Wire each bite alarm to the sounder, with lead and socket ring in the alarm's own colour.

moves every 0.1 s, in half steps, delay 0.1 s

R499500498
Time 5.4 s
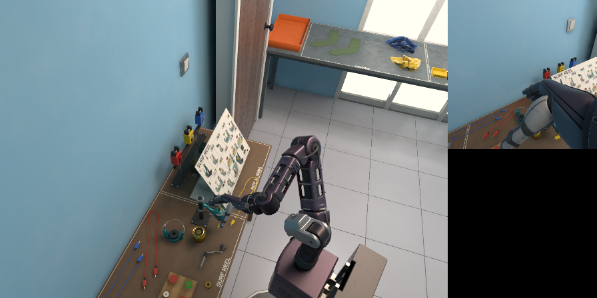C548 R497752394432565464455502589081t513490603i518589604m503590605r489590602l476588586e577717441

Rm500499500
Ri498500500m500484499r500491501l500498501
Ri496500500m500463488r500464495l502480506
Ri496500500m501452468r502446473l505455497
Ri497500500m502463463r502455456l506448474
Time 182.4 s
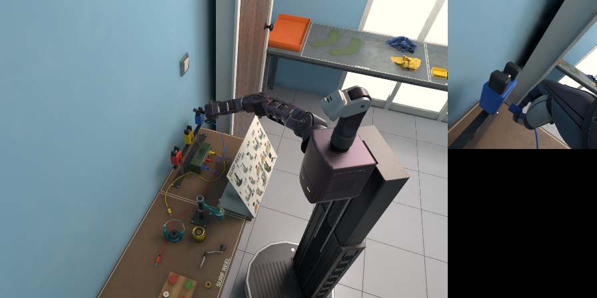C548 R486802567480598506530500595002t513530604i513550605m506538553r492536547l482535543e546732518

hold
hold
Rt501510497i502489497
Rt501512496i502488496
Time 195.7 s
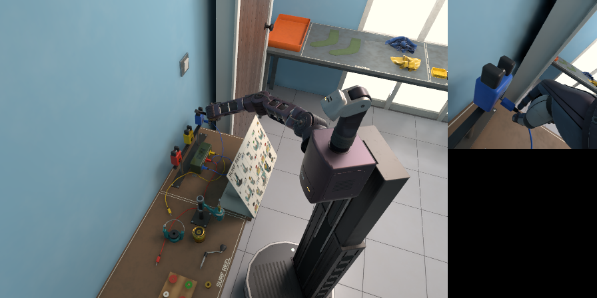C548 R488803565480598507534500594002t512529605i513550606m506537562r492534555l482533550e547731519

R491498500
R495498498
hold
R501498497
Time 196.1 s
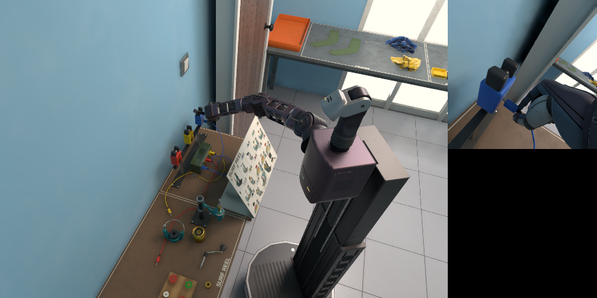C548 R487803566480598507534500594002t513529604i513550605m506537562r492534555l482533550e546732518

hold
hold
Rt500495500i499505500
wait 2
Ri500502500
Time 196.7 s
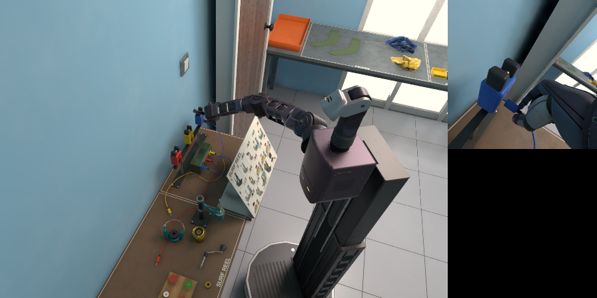C548 R487803566480598507534500594007t512526604i513554605m506537562r492534555l482533550e546732518

hold
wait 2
R506496495
R509494496
hold
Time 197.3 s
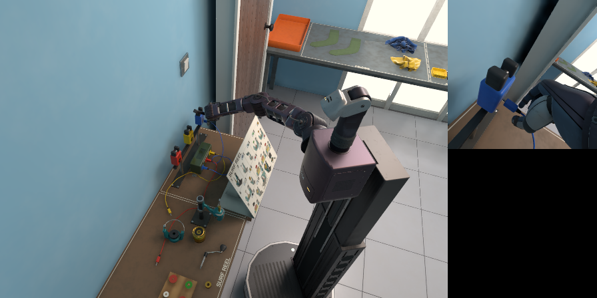C548 R488803565480598507534500594009t512525604i513555605m506537562r492534555l482533550e547731519

hold
R503498497
hold
hold
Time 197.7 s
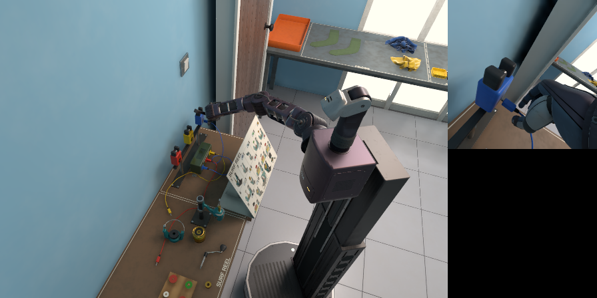C548 R488803565480598507534500594009t512525604i513555605m506537562r492534555l482533550e547731519

Rt500504500i500496500
hold
Ri500496500
Rt500502499i500497499
Rt501511496i502488496m500500498r500500499l500500499
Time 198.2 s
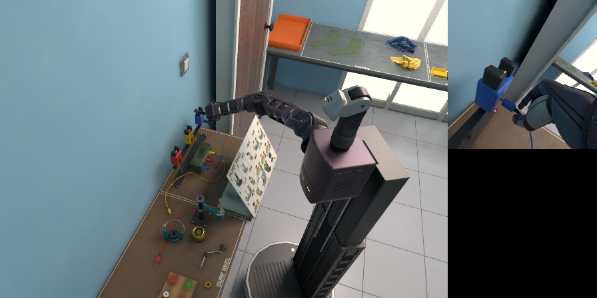C548 R488802565480598507534500594003t513528604i513551605m506537562r492534555l482533550e547731519

Rt501504499i501495499m499500500r500500499
Rt501513496i502487495m500500498r500500498l500500498
Rt501507498i501493497m500500497r500500498l501500498
Rt500501500i500499500r500500498
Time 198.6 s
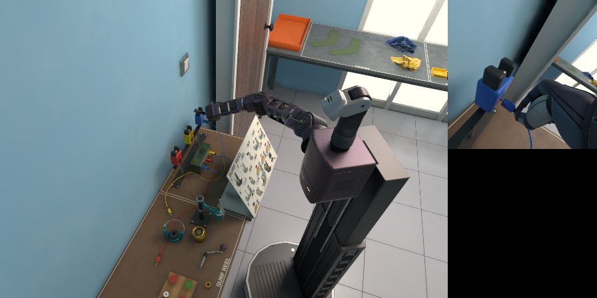C548 R488802565480598507534500594000t513535602i514543603m505537561r492534554l482533549e547731519

Rt500501500i500499500r500501498l500501498
Rt500503499i500497499
Rt500500501i500501500m500500504r500500503l500500502
Rt500502500i500499500m500500502r500500502l500500502
R499500498m500499500r499500500l501500500
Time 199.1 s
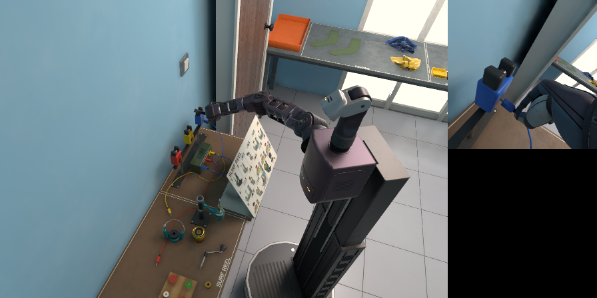C548 R488802565480598507534500594000t513534603i514544603m506537560r492534553l482533548e547731519

R496500500t500502499i500498499m500500497r500500498
R492500502t500503499r500500498
R490502502t501501500i500499500m500500497r500500498l500500498
Rt501500501i500500501m500500498
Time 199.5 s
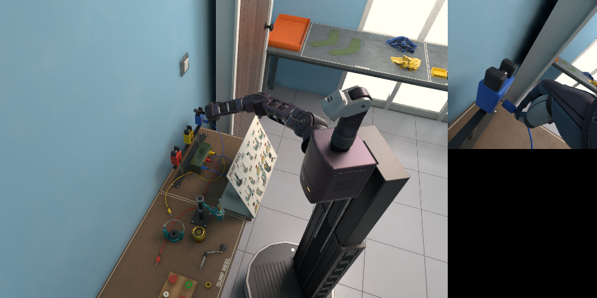C548 R487802566481598507534500594000t512535603i514544603m506537558r492534552l482533547e546732518

R495500498500500500500i500501501m500500499r500501499
Rt502499500
Rt501498500i500502500m500500501r500500501l500500501
Rm500500502
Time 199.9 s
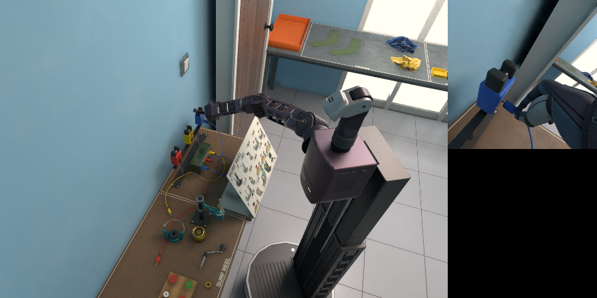C548 R487802566481598507534500594000t512534603i514544604m506537557r492535551l482533546e545732517

R496502500t501498501i500503501r500499502l500500502
R500502500m500500502
R504502498m500500502
R503504497r500500501l501500501
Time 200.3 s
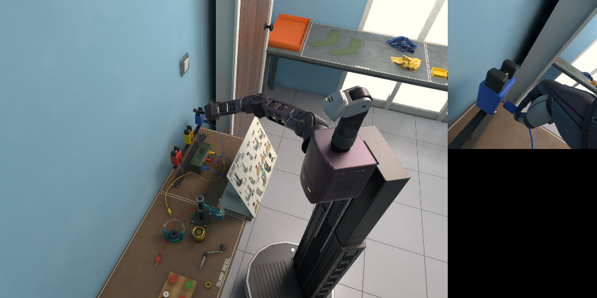C548 R487803566481598507534500594000t512532604i514547605m506537559r492534553l482533548e546732518

R501504497
R497502497r500500501
R493500499
Rm500500501
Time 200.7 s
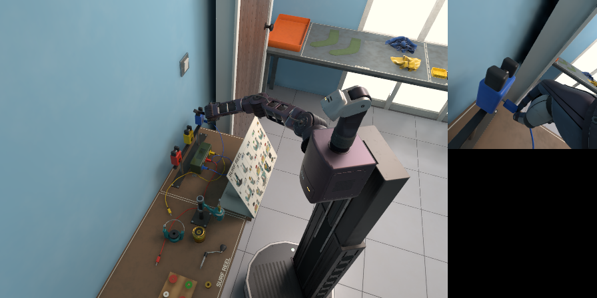C548 R487803566481598507534500594000t512531605i514549605m506537560r492534554l482533548e545732517

Rt501500500i500499500
Rl500500501
hold
Rt502504499i501495498
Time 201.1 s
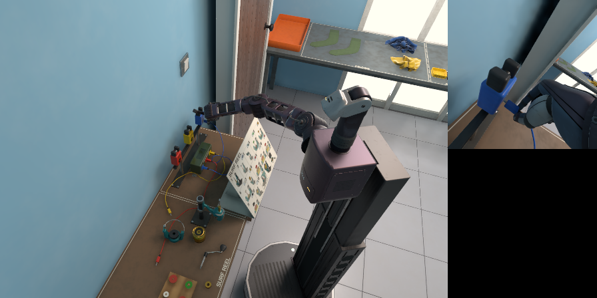C548 R486803566481598507534500594001t512530605i513549606m506537561r492534554l482533549e545732517

R495500498t503514495i502486494m500500499r500500499l500500499
R493500499t503518493i503482492m500500497r500500498l500500498
Rt504519492i503482492
Rt505519492i503481492m500500497r500500498l500500498
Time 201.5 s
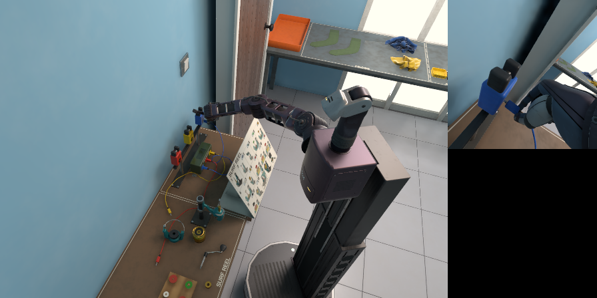C548 R486803566481598507534500594000t510531604i514548605m506537559r492534553l482533548e544733516

R490500498t504520492m500500497r500500498l500500498
R488500499t505520491i501480490
Rt505521491i501478489m500500498r500501498l500501498
Rt506522490i502477488
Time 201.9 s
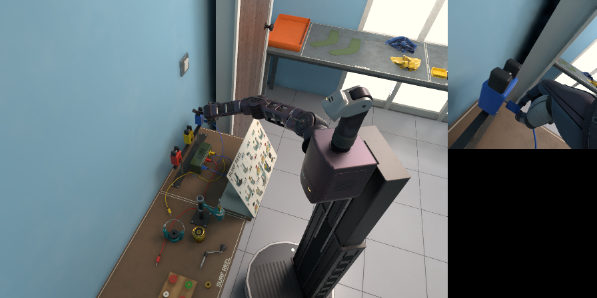C548 R486804567481598507534500594000t509533603i515548605m506537556r492534551l482533546e543733515

Rt507523489i504476487m500500499
Rt508525489i505475487r500501499
Rt508524489i505475487l500500499
R498498496t507516493i503482492m500500501r500500501l501500501
R501498497t506502499i501496498m500498503r500498503l500500502
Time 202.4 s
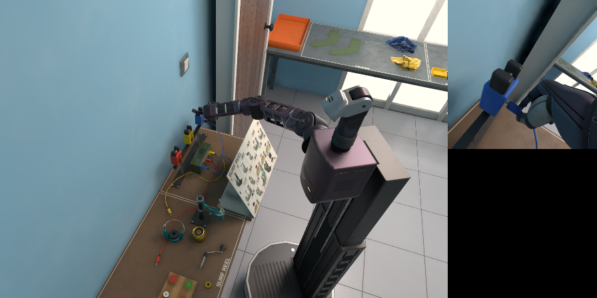C548 R486804567481598507534500594000t507533603i513548605m506537555r492535549l482534544e543733515

Rt505492501i499506500m500500506r500499506l500499504
R499498498t504491501i497507500l500499502
R507496492t505491501i498507500m499501504l500500502
R517494490501500497500t502495500i498503500r500500502l501499503
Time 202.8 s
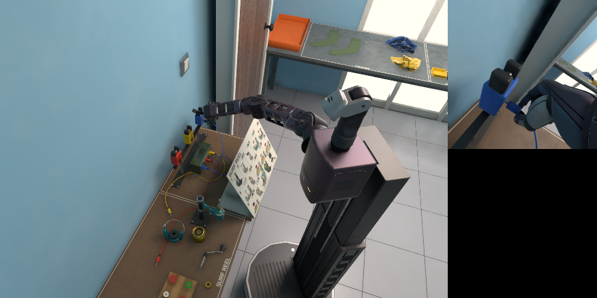C548 R486804567481598507534500594007t512526604i514554605m506537561r492534554l482533548e545733517

R516494491t500499500i499500500l501499502
R509496496t499501500m500500501
hold
hold
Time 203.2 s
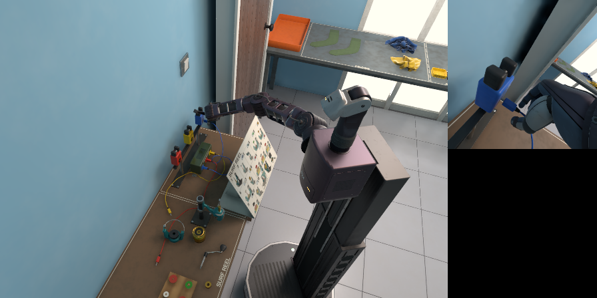C548 R488803566482598508534499594010t513523604i513555605m505537562r492534556l482533550e547731518

Rt500505500i501495500
hold
Rt500505500
Rt500504499i500495499r500500499
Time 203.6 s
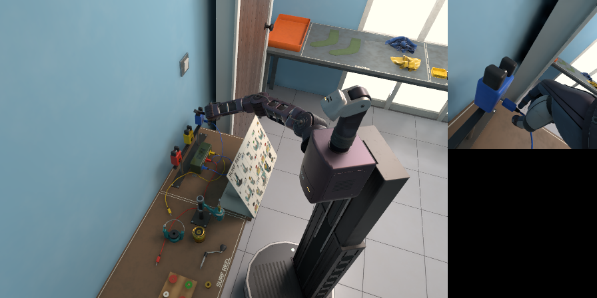C548 R488803566482598508534499594004t513527604i514551606m505537563r492534556l483533550e547731518

Rt501512496i502487495m500500498r500500498l500501499
Rt500505499i500495499m500500499r500500499l500501500
Rt501510497i502491497m500500497r500500498l500501499
Rt501513495i502488495m500500497r500500497l500500498
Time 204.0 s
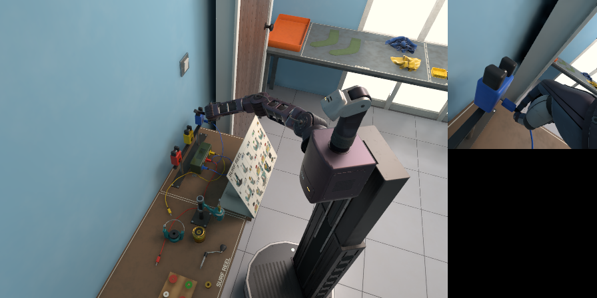C548 R488803566482598508534499594000t513531604i514547605m505537561r492534555l482533549e547731518

Rt501512496i502488495
Rt501508497i501492497m500500497l500500498
Rt500505498i500495498r500500498l500500498
R498498496t500502499i500497499m500500497r500500498
R495498498t500501500i500498500r500501498l500501498
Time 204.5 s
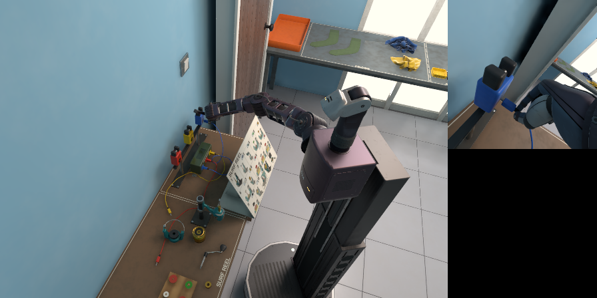C548 R488803566482598508534499594000t513532603i514546605m505537557r492534551l482533546e546732518

R490500498t500501500i500499500m500500499r499501500l500501500
R490500498t501501500m500500502l500500501
R493500499r500500502
Rt501501500i500499499m500500503r500500502l500499502
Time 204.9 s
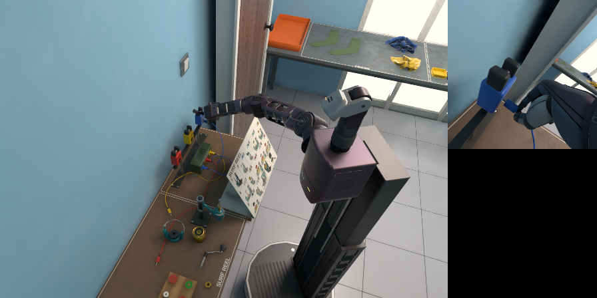C548 R487803566482598508534499594000t512531604i513548605m505537557r491535550l482534546e545733517

R497498497t501500500r500500502
Rm500500502r500500502
Ri500498500l501500501
Rt501502499i501496499
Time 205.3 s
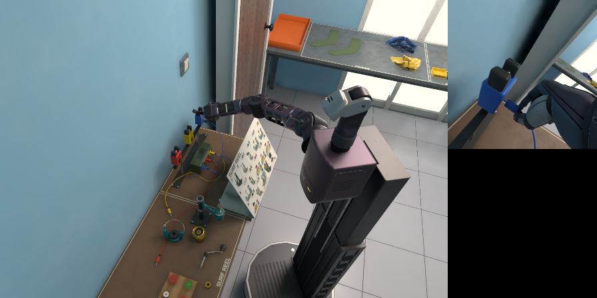C548 R486803566482598508534499594000t512530604i513549605m505537559r492534553l482533548e544733516

R504498498t501504499i501494498m500500499r500500499l501500500
R507498497t501503500i501495499l500500499
hold
R503500497t500503499m500500499r500500499l500500499
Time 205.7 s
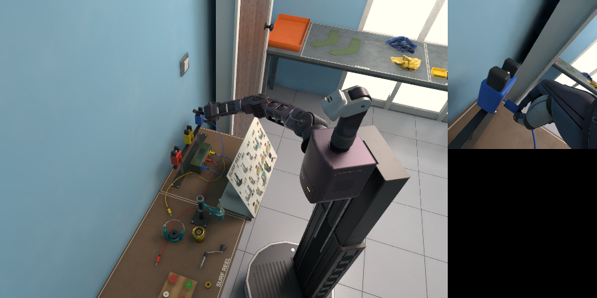C548 R487803566482598508534499594000t513531604i514548605m505537559r492534552l482533548e545732517

R497500499
R494500501
Rt499502500i500497499
Rt500501500i500498499m500500501r500500501l500500501
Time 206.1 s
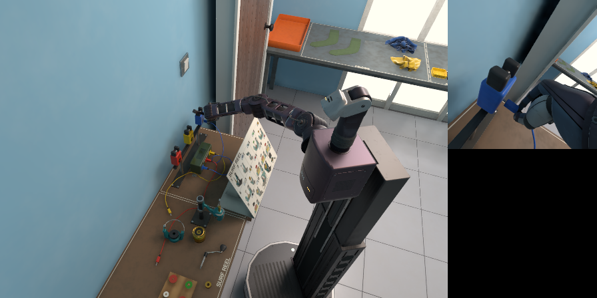C548 R487803566482598508534499594000t512531604i513548606m505537558r492534552l482533547e544733516

Rt501501500
Rm500500502
Rt502505499i501494499r500500501
R494500496t503516494i503483493m500499500
R490500498t505529486i506471484m500500498r500500498l500500499
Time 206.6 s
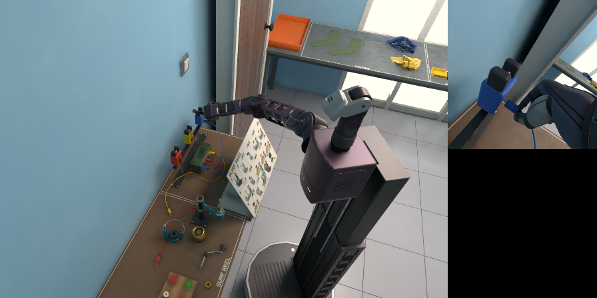C548 R487803566482598508534499594000t512532604i513547606m505537560r492534553l482533548e544733516

Rt506535478i508465475m500500497l501500498
hold
R488498497t506530480i507469477m500500497r500500498l501501498
R484492499t508527483i507472480r500500498
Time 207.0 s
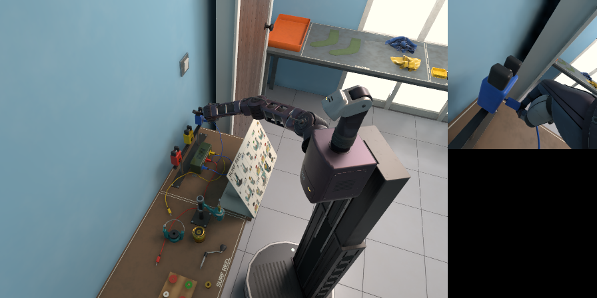C548 R487805566483598507535499594000t509540600i515540602m505537557r492534551l482533546e543734515

Rt508526483m500500498r500500498l500500498
Rm500500498r500500498l500500498
Rm500500498r500501498
Rl500501499
R486490498m500501498
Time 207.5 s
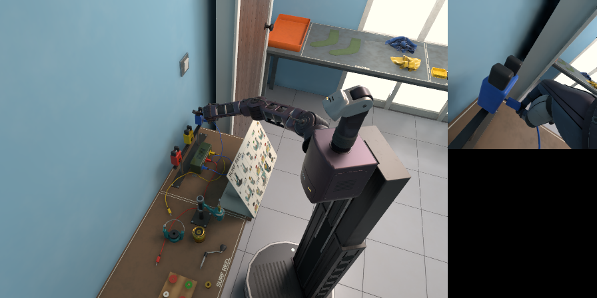C548 R487805566483598508535499594000t507540600i515540603m505537554r492535548l482534543e542734514

R490492498r499501499
R497496497
R498496496
R500496496
R498496495t511522486i506476482
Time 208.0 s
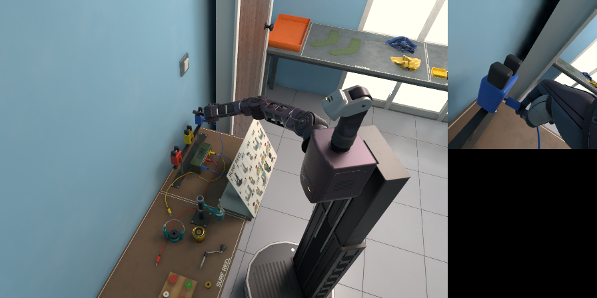C548 R487805566482598508534499594000t507546598i516536601m505538552r491536547l482535543e544734516

Rt510520487
Ri505478483
hold
hold
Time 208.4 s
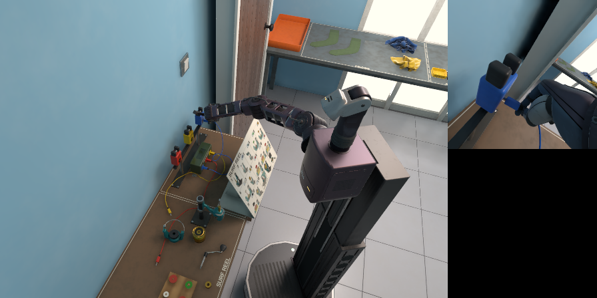C548 R487805566482598508534499594000t507546598i516535601m505538552r491536547l482535543e544734516

hold
hold
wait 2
R498496496t509517489i505480485m500499501
R501498497t507505498i502491495m500500502r500500501l500500501
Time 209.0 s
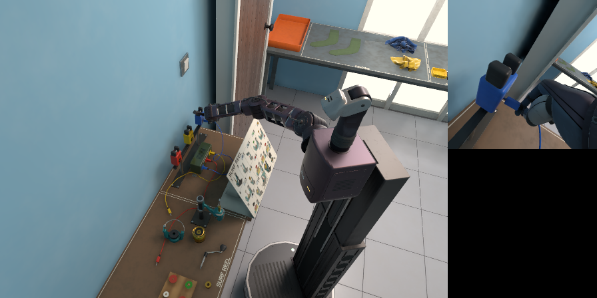C548 R487805566482598508534499594000t507546597i516535601m505538552r491536547l482535543e544734516

Rt506487505i499510503m500499505r500499506l500499503
Rt505478507i497519505m500499509r500498507l501498506
R499490494t507477506i497521504l500499503
R503482492t508478505i497518504r500499504
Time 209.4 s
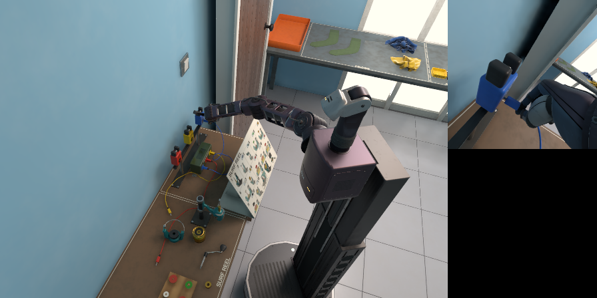C548 R487806566482598507534499594000t508535602i515544603m505537559r491534553l482533547e545734516

R504486494t503492502i499506501l500500501
Rt499500500m500500501r500500501
hold
Ri500499500l500500501
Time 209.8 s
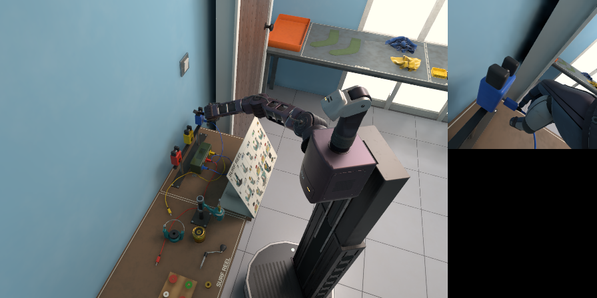C548 R487804566482598508534499594012t513522605i513555605m505537562r491533555l482533549e546732517

Rt500506500i501495500l500500501
hold
Ri500495500l501500501
Rt500504499i500495499
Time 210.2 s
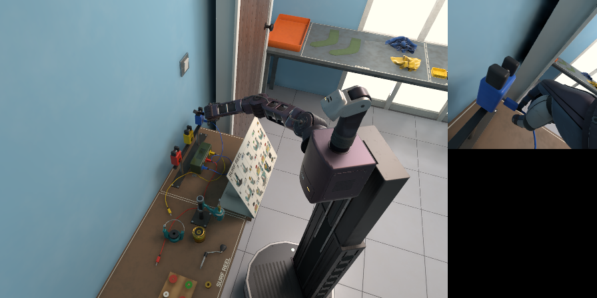C548 R487804566482598508534499594004t513528605i513551606m505537562r491533555l482533550e546732517

Rt501512496i502488496m500500498r500501498l501500499
Rt500501500i500499500m499500500r500501500l500500501
Ri500503501
Rt500496501i499505501m500500501r500500501l500500501
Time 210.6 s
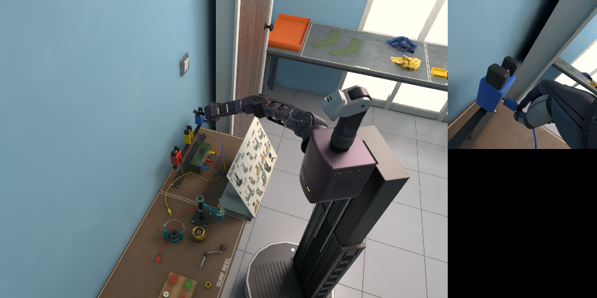C548 R487804566482598508534499594000t513531604i514547605m505537562r491534555l482533550e546732517

hold
Rt500499500i500501500
R501496497
R497496499
R493496499
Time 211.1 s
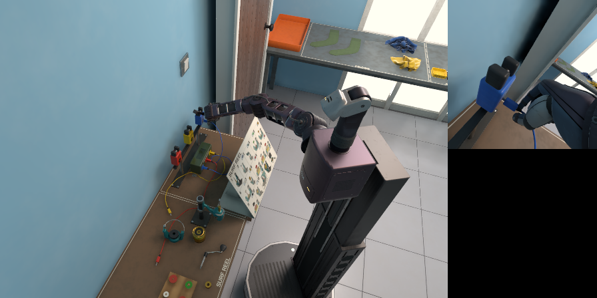C548 R487803566482598508534499594002t513529604i514550605m505537562r491534555l482533550e545732517

R493498499
R495498498
hold
Ri499499500
